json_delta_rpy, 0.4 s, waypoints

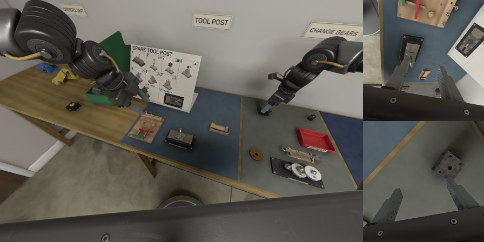R 548 -495 113, 19 -3 -98, 59 -79 14, 80. L 481 117 224, 12 -41 -91, 92 -29 26, 50. Base. Head -4 51. Camera 126 -6 559, 62 -5 -78, -8 -100 0

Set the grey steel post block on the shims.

{"right": {"position": {"x": 32.9, "y": -42.3, "z": -21.8}, "rotation": {"roll": 8.8, "pitch": -1.8, "yaw": -38.6}}, "left": {"position": {"x": 18.9, "y": 75.4, "z": 25.0}, "rotation": {"roll": -9.2, "pitch": 15.1, "yaw": 26.7}}, "base": {"forward": -0.1, "left": 0.0, "turn_left": 0.0}}
